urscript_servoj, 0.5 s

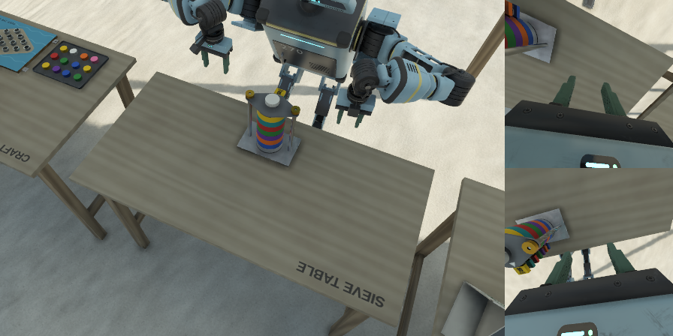R joints 154 48 -96 112 119 -100 66, 423 -220 310, 0 -1 -100, -1 -100 1, 66. L joints 139 58 -84 119 110 -103 -107, 420 263 258, 0 -1 -100, -17 99 -1, 49. Torso joints 366. Base. Camera 1266 298 1241, -48 -21 -85, -42 91 1
servoj([2.6910, 0.8417, -1.6675, 1.9590, 2.0716, -1.7497, 1.1472]) # right
rq_move(103) # right
servoj([2.4193, 1.0068, -1.4747, 2.0688, 1.9114, -1.7995, -1.8594]) # left
rq_move(142) # left
set_torso([0.366])
set_base([0.000, 0.000, 0.0000])

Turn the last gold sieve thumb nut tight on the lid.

halt
